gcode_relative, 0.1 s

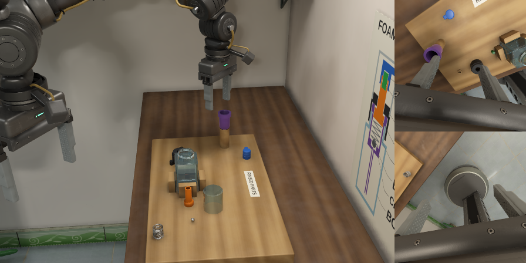R 361 -175 343, 0 1 -100, -40 -92 -1, 110. L 592 403 209, -1 0 -100, -52 -85 0, 69. Base. Camera 682 -754 738, -11 87 -47, 99 11 -3

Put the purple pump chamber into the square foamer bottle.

T2 G91 G1 X4.5 Y16.6 Z-9.6 A-0.4 B-0.4 C-4.5 S54.0
